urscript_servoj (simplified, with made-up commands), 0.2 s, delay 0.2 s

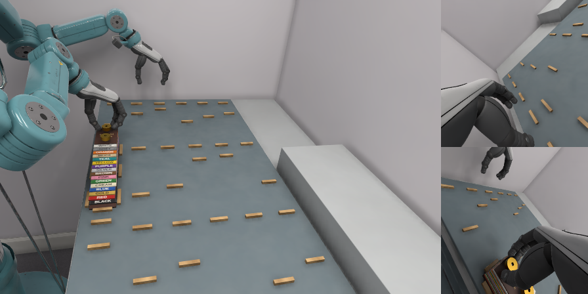R joints 46 -12 -87 90 6 -91 73, 332 173 83, 0 0 -100, 95 31 0, 27, tips 15 27 124, 23 68 125, 7 68 125. L joints 10 39 11 97 42 -71 -4, 472 459 104, 0 0 -100, -100 0 0, 66, tips 15 -7 124, 21 -87 126, 4 -87 125. Torso joints 363. Base. Camera 413 -629 512, 26 81 -52, 97 -24 10
right: servoj([0.8108, -0.2028, -1.5124, 1.5716, 0.1024, -1.5938, 1.2774])
right: rq_move(185)
right: set_thumb([0.015, 0.027, 0.124])
right: set_index([0.023, 0.068, 0.125])
right: set_middle([0.007, 0.068, 0.125])
left: servoj([0.1689, 0.6861, 0.1974, 1.7003, 0.7293, -1.2336, -0.0719])
left: rq_move(81)
left: set_thumb([0.015, -0.007, 0.124])
left: set_index([0.021, -0.087, 0.126])
left: set_middle([0.004, -0.087, 0.125])
set_torso([0.363])
set_base([0.000, 0.000, 0.0000])

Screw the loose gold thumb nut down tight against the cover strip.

right: servoj([0.9693, -0.0329, -1.5454, 1.6440, 0.4764, -1.1625, 0.7301])
right: rq_move(181)
right: set_thumb([0.015, 0.025, 0.124])
right: set_index([0.024, 0.068, 0.125])
right: set_middle([0.007, 0.069, 0.126])
left: servoj([0.1689, 0.6858, 0.1972, 1.6993, 0.7291, -1.2330, -0.0724])
set_base([0.000, 0.000, -0.0002])
